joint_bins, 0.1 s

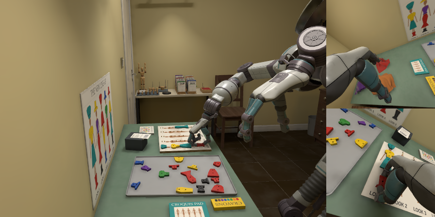R joints 76 78 -81 122 45 -51 63, 548 -348 19, -19 12 -98, 98 -4 -19, 22, tips 24 29 134, 25 87 135, 9 56 80. L joints 104 94 -60 141 70 -86 66, 498 416 402, 2 1 -100, -94 -35 -3, 119, tips 22 14 152, 30 -130 154, 6 -130 154. Torso joints 460. Base. Camera 783 1053 645, -1 -96 -26, -100 1 -2

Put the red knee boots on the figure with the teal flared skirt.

128 128 128 128 128 128 128 14 128 126 129 127 130 129 128 128 128 128 128 128 128 128 128 128 255 128 128 128 128 128 128 128 128 128 128 128 128 128
